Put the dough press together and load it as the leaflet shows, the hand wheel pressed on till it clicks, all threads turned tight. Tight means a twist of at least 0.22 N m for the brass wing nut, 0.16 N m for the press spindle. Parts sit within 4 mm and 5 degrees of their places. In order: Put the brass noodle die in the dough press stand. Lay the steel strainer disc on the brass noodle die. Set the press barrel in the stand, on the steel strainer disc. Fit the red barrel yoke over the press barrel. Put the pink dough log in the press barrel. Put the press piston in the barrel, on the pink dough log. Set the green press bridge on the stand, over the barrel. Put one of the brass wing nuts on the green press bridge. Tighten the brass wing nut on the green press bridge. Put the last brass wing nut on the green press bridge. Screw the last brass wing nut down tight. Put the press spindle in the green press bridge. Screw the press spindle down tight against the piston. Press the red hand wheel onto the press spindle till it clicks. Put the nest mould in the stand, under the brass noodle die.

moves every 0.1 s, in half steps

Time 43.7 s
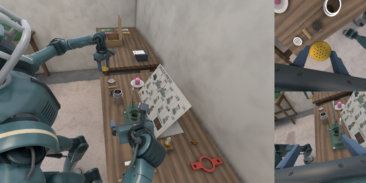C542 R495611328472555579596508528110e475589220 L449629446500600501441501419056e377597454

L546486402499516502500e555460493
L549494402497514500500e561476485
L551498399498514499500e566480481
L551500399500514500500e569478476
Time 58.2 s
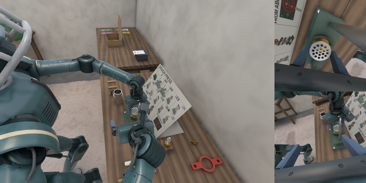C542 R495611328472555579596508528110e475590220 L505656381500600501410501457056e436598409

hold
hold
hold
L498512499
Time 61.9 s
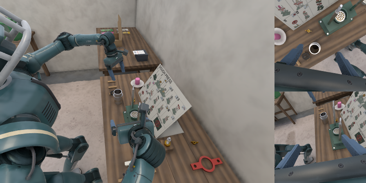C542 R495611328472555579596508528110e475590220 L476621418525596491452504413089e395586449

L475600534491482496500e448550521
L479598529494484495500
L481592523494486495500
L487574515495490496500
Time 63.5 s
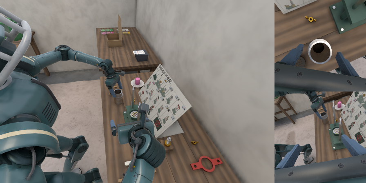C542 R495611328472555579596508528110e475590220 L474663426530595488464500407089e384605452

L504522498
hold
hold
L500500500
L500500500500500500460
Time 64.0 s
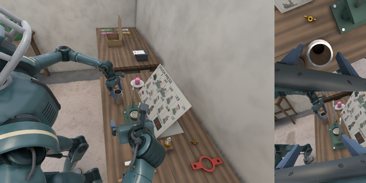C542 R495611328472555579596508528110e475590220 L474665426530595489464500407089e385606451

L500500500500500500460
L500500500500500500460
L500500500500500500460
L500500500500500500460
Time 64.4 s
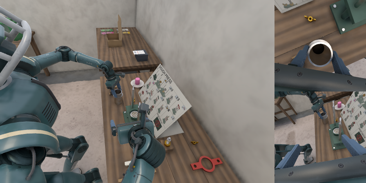C542 R495611328472555579596508528110e475590220 L474665426530595489464500407060e385606451

L500500500500500500460
L500500500500500500490
L500500500500500500490
L500500500500500500490
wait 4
L500482500
L498460496
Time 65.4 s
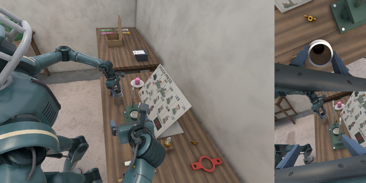C542 R496611329472555579596508528110e475590220 L474664426530595488464500407057e385606451

L494426481500492500500
L483404463502482501500e498454506
L476396448502476501500e505450504
L475402440502472501500e513454499
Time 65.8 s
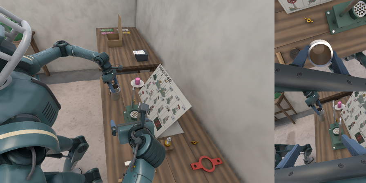C542 R495611329472555579596508528110e475590220 L470645418530595493477500403057e385598452

L487414426499470502500e532458493
L502426415500468500500
L525450407500468500500
L546470405500468500500
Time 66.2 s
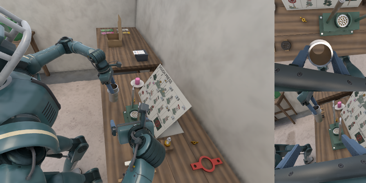C542 R495611328472555579596508528110e475590220 L472633400530595501500501400057e396590449

L565488411500468500500
L577494417501470498500
L591496435500470497500
L600496454500470497500
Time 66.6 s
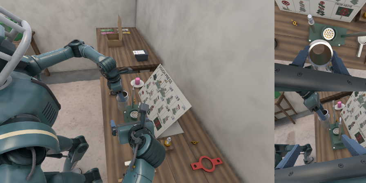C542 R495611328472555578596508528110e475590220 L489632385530595508522501402057e418588435

L601498469501472496500
L591500477501476496500
L561508487500484497500
L527516497
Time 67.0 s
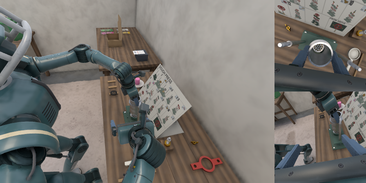C542 R496611328472555579596508528110e475590220 L505634380530595512536501407057e430588420

L508512503
hold
L500496500
hold
L497498500
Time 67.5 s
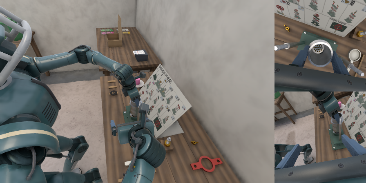C542 R496611329472555579596508528110e475590220 L506635381530595512536500407057e430589420

L497508500501500498500
L498520499
L498524499501500498500
L498520499
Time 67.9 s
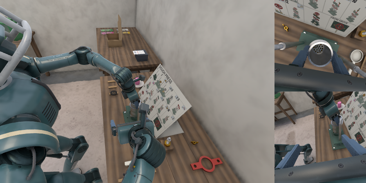C542 R496611329472555579596508528110e475590220 L505640381531594513536501407057e430591420

L499514502
L500508500
L500502500
hold
hold
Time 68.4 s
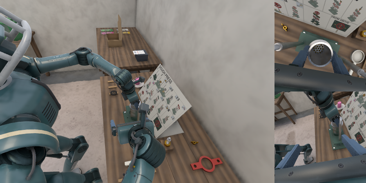C542 R495611328472555579596508528110e475590220 L505642381531594513536501407057e430592420

L500502500500500500513
hold
hold
hold
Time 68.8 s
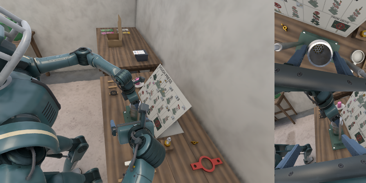C542 R495611328472555579596508528110e475590220 L506642381531594513536501407070e430592420

L498494499
L498480499
L484464498
L458456497498500499500
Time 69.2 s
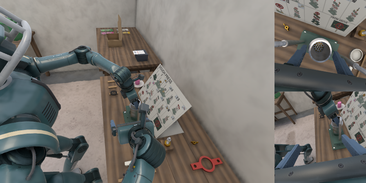C542 R495611328472555579596508528110e475590220 L503637380531594513536501407070e430590421

L432458495497500498500
L415468495494500498500
L411480510
L421486537494502498500e438494561
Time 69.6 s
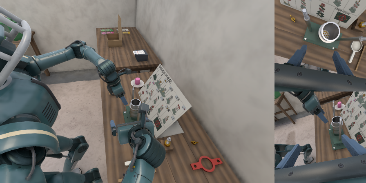C542 R495611328472555579596508528110e475590220 L488631380533594510536497407070e422588431

L441490561e429496564
L466496571496500499500
L484500560496500499500
L491500543
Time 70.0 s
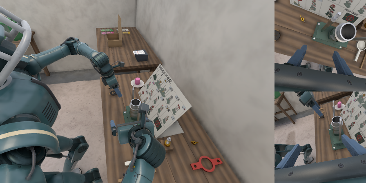C542 R495611328472555579596508528110e475590220 L479630394534594506535493407070e408588442

L495500524
L499500509
hold
hold
B499499503
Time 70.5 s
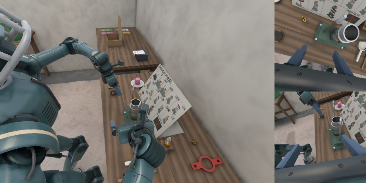C542 R495611328472555579596508528110e475590220 L479630396534594506535493407070e406588443

B497496511
L500500500 B495492522
L500500500 B492487534
B489482545
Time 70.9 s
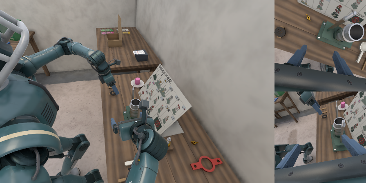C542 R495611332466555576593508535110e481590221 L473630398534594509542493409070e399588441

B487478555
B486475563
B484473570
B483470576
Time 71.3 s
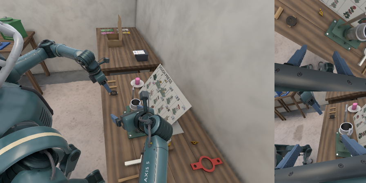C542 R492611340453555568585508552110e499590228 L459630401531594515558493419070e379588429

B483469579
B483468581
B482468581
B482469579
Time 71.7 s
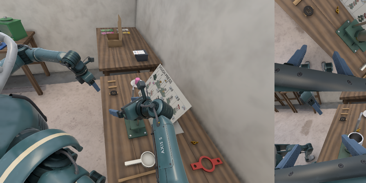C542 R488611349438555555570508571110e520590242 L441630400527594522576493435070e356588409

B483471575
B485473569
B486475563
B488479554
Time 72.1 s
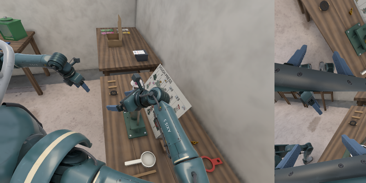C542 R482611355428555542555508583110e535590258 L426630396522594527587493451070e341588388

B490483544
B493488532
B495492521
B498497509
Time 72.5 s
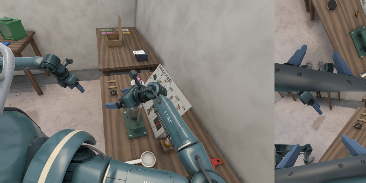C542 R479611358425555536547508588110e542590267 L420630394520594529591493459070e335588376

hold
hold
hold
hold
E499500
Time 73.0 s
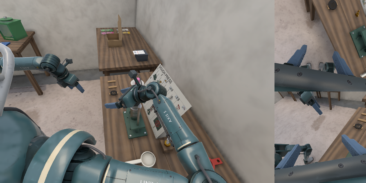C542 R479611358425555536548508588110e542590267 L420630394520594528591493459070e335588376

E485500
E456500
E421500
E391500
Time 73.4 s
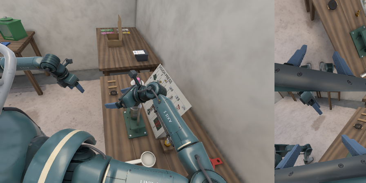C542 R479611358425555536548508588110e542590267 L420630394520594528591493459070e335588376

E376500
E378500
E398500
E432500
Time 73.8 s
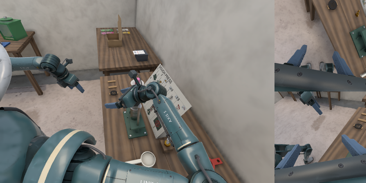C542 R479611358425555536548508588110e542590267 L420630394520594528591493459070e335588376

hold
hold
hold
hold
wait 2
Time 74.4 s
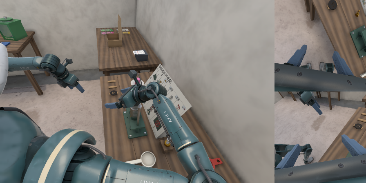C542 R479611358425555536548508588110e542590267 L420630394520594528591493459070e335588376

R516498495500498497494
R540496487499498492500
R570494477499496484500
R593494470497494480500
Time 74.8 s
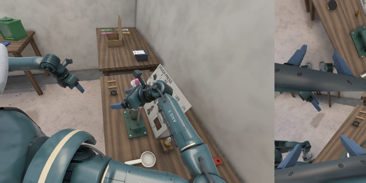C542 R487610355428560534547505588104e541586263 L420630394520594528591493459070e335588376

R605492467497492478500
R611492466497492478500
R611492466498492476500
R609496465498492476500
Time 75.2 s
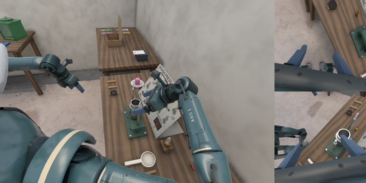C542 R510608348436571529542500591104e539580258 L420630394520594528591493459070e335588376

R612502464496492475500
R612512464496492475500
R611524466496492475500
R610534467495492474500
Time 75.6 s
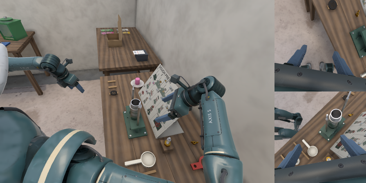C542 R530609341446580525537495593104e538579257 L420630394520594528591493459070e335588376

R608546466494490475500
R604554468494488475500
R597564471492488477500
R593572473492490477500
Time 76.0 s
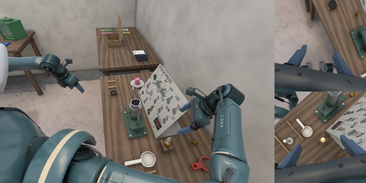C542 R554620333460590517527493596104e539580259 L420630394520594528591493459070e335588376

R588580473492490477500
R585582474492490477500
R584584475492490477500
R584582475492490477500
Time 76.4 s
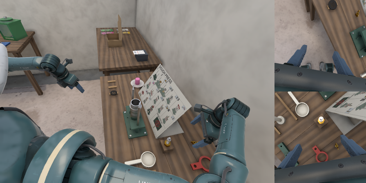C542 R572637327474596510519495598104e541584263 L420630394520594528591493459070e335588376

R584582475492490477500
R585582477494490478500
R585582477494490478500
R582580477494490478500
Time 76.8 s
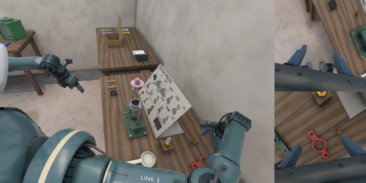C542 R590653322488599504511497599104e542592268 L420630394520594528591493459070e335588376

R574580478494490478500
R560574483495492484500
R537558490497496490500
R516540499
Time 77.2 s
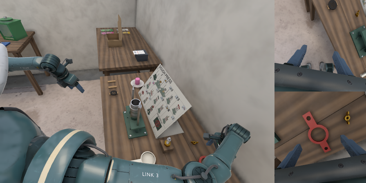C542 R602668318499600500505500600104e542602275 L420630394520594528591493459070e335588376

R502520501
R499506502
hold
hold
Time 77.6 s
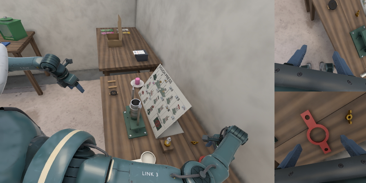C542 R602670318499600500505500600104e542603275 L420630394520594528591493459070e335588376

R500514497
R500530493
R502552491
R503562490500502497500
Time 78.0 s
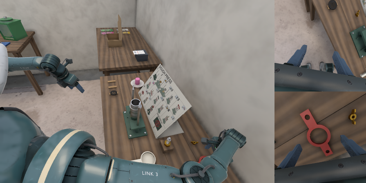C542 R602676317500600500505500600104e542605276 L420630394520594528591493459070e335588376

R500560493
R500548497500500500500
R500534500
R500524500
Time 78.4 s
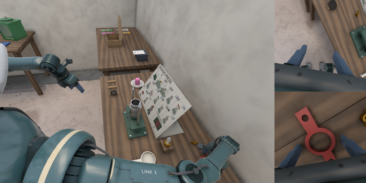C542 R602687316500600500505500600104e541610279 L420630394520594528591493459070e335588376

hold
hold
hold
R500500500500500500460
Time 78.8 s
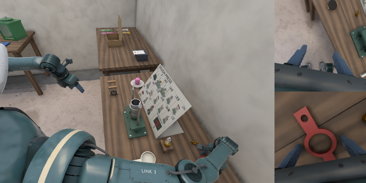C542 R602688315500600500505500600104e541611279 L420630394520594528591493459070e335588376

R500500500500500500460
R500500500500500500460
R500500500500500500460
R500500500500500500460
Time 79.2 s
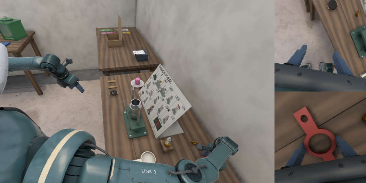C542 R602688315500600500505500600079e541611279 L420630394520594528591493459070e335588376

R500500500500500500490
R500500500500500500490
R500500500500500500490
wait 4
R500482500
R496462502500502500500
R478434509501512498500
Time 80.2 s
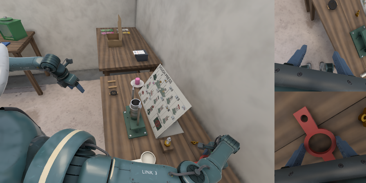C542 R602683316500600500507500600079e541609277 L420630394520594528591493459070e335588376

R454416518500522500500
R436410522500528500500
R428412523502530501500
R425414523500532503500
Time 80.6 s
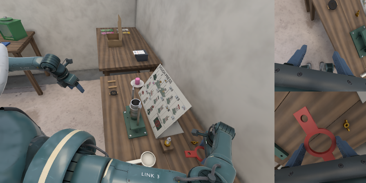C542 R589666320501600500527500596079e542590267 L420630394520594528591493459070e335588376

R425414523500532503500
R426414525500532500500e488446473
R428412523500532500500e486456475
R429414524502532501500e487462480
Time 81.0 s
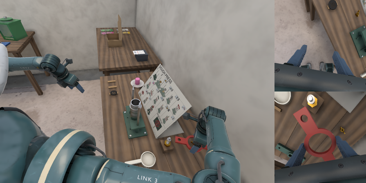C542 R573649325501600500548500587079e539578261 L420630394520594528591493459070e335588376

R426414525500532503500e488464486
R426414525500532503500
R426414525500532500500
R428416526500532500500
